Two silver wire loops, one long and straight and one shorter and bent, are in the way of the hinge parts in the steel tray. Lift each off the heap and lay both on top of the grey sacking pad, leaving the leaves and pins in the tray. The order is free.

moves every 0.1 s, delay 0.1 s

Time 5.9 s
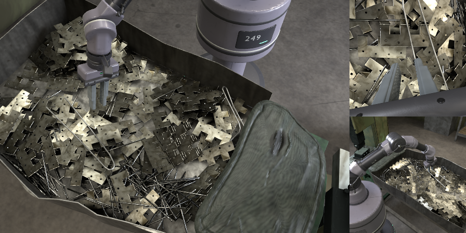C559 R435727394483594471424468443026e503627455

R492524492
R496516494
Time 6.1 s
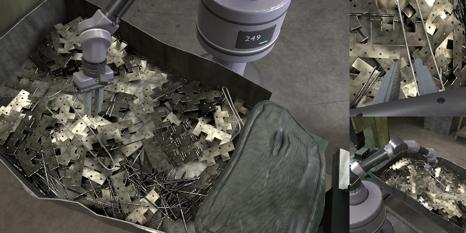C559 R433734392482594470425468443026e501634454

R499508496
hold
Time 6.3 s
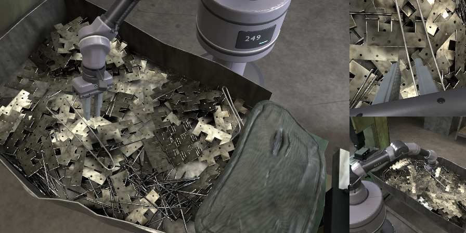C559 R432736391482594470425467443026e501636453

hold
hold
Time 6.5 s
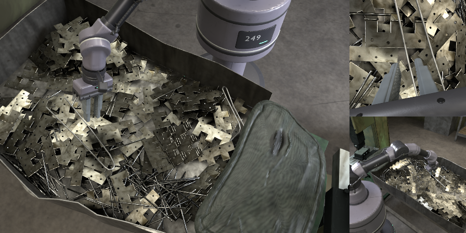C559 R432737391481594470425467443026e501635453

R499505498
R498510496499500500500
